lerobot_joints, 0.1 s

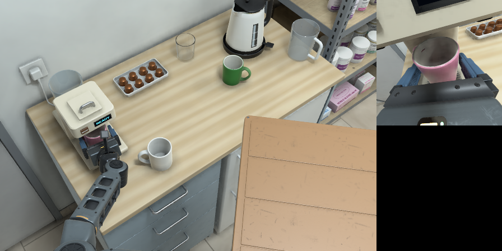R joints -10 92 116 103 7 -37 72, 855 -458 72, 56 -76 -31, -81 -59 0, 94. Torso joints 324. Camera 415 251 1196, 10 -58 -81, -99 -16 -1
{"j1.pos": -10.1, "j2.pos": 91.7, "j3.pos": 115.5, "j4.pos": 103.0, "j5.pos": 6.9, "j6.pos": -37.5, "j7.pos": 72.0, "grip.pos": 100, "t1.pos": 323.8}

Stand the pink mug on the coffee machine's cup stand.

{"j1.pos": -10.6, "j2.pos": 91.8, "j3.pos": 115.6, "j4.pos": 103.8, "j5.pos": 7.0, "j6.pos": -37.8, "j7.pos": 72.0, "grip.pos": 100, "t1.pos": 323.8}
